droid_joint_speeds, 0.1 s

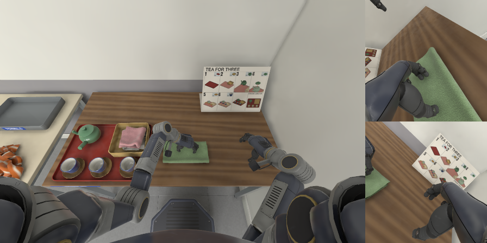R joints 26 -14 12 121 35 -74 -45, 366 -297 171, 15 3 -99, 98 15 16, 79, tips 15 0 125, 24 93 126, 6 94 126, -10 40 66, -21 40 59. L joints -30 19 17 67 31 -76 -82, 425 -24 30, 1 0 -100, 0 100 0, 69, tips 15 -5 124, 24 -89 125, 6 -89 125, -10 -41 66, -21 -39 59. Torso joints 715. Base. Head 0 54. Camera 105 -1 766, 58 0 -81, 0 -100 0

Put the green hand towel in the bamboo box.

[0.00, 0.00, 0.00, 0.00, 0.00, 0.00, 0.00, 0.17, 0.000, 0.000, 0.000, 0.000, 0.000, 0.000, 0.000, 0.000, 0.000, 0.000, 0.000, 0.000, 0.000, 0.000, 0.000, 0.00, 0.00, 0.00, 0.00, 0.00, 0.00, 0.00, 0.28, 0.000, 0.000, 0.000, 0.000, 0.000, 0.000, 0.000, 0.000, 0.000, 0.000, 0.000, 0.000, 0.000, 0.000, 0.000, 0.000, 0.000, 0.000, 0.00, 0.00, 0.00]
